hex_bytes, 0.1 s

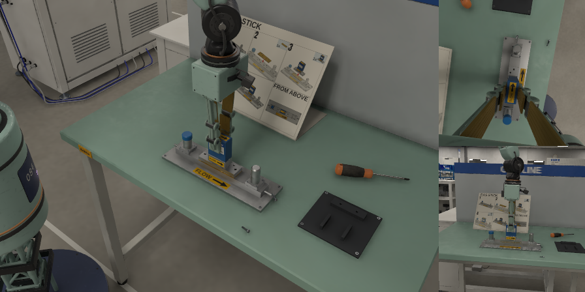R 3 691 866, 0 100 0, -61 0 -79, 29. Camera 1692, 0 63 77, 100 0 0

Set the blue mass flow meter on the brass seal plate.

800800800800800800C0B
